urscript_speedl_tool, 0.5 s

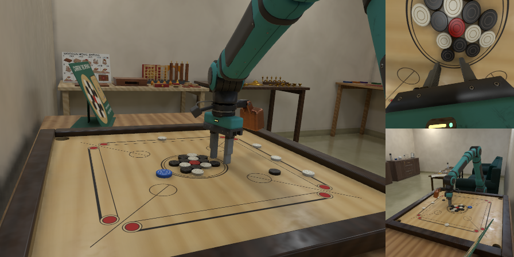R 91 267 789, 0 100 0, -60 0 80, 45. Base. Camera 289, 1 23 97, 100 -5 0

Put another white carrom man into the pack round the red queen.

speedl(in_tool([-0.189, -0.059, -0.019, 0.00, 0.00, 0.00]), a=5)
rq_move(150)
set_base([0.000, 0.000, 0.000])
